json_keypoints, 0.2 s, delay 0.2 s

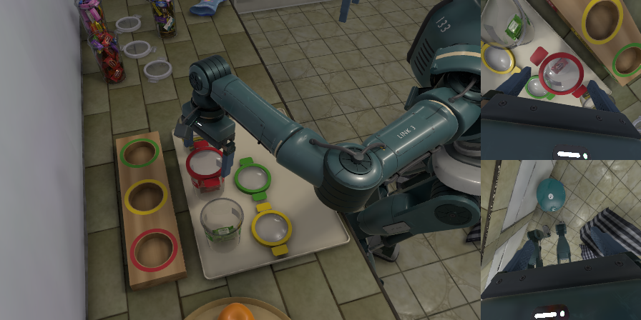R 371 -190 194, 0 0 -100, 0 -100 0, 110. L 471 456 134, 5 11 -99, 96 -27 2, 110. Base. Camera 146 897 772, 31 -56 -77, -88 -48 0
{"right": {"points": [371.0, -189.6, 313.6, 371.0, -124.6, 193.6, 370.9, -254.6, 193.6]}, "left": {"points": [464.9, 443.2, 253.2, 533.6, 438.2, 135.4, 408.7, 473.6, 132.6]}, "base": [0.0, 0.0, 0.000]}

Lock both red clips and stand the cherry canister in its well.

{"right": {"points": [370.9, -189.7, 313.6, 370.9, -124.7, 193.6, 370.8, -254.7, 193.5]}, "left": {"points": [450.3, 426.4, 250.2, 528.1, 424.2, 138.0, 414.8, 487.8, 133.6]}, "base": [0.0, -0.1, 0.000]}
